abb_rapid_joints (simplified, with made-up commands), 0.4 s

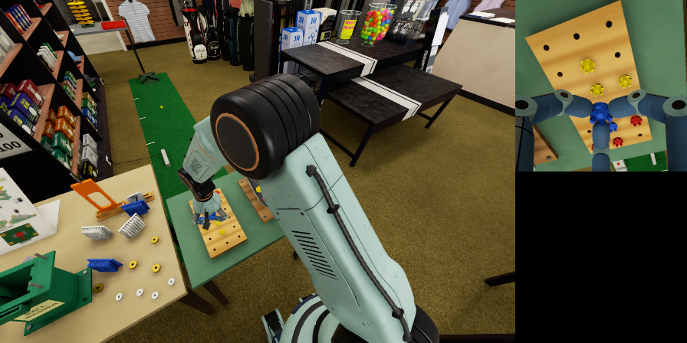R joints -27 34 105 -5 35 -20, 421 228 119, -1 1 -100, 63 78 0, 18, tips 0 -18 131, 15 8 131, -14 8 131. Torso joints 285. Base. Camera 45 184 773, 62 -22 -76, -34 -94 0
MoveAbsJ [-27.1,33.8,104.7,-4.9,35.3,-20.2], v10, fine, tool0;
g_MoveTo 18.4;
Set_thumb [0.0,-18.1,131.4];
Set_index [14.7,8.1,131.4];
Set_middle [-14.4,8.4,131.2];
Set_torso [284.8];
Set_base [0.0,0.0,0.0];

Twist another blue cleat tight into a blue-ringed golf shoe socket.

MoveAbsJ [-15.7,33.3,96.0,-2.7,44.3,-46.3], v300, fine, tool0;
g_MoveTo 3.5;
Set_thumb [0.0,-11.7,127.4];
Set_index [4.8,2.8,125.2];
Set_middle [-5.3,2.8,125.2];
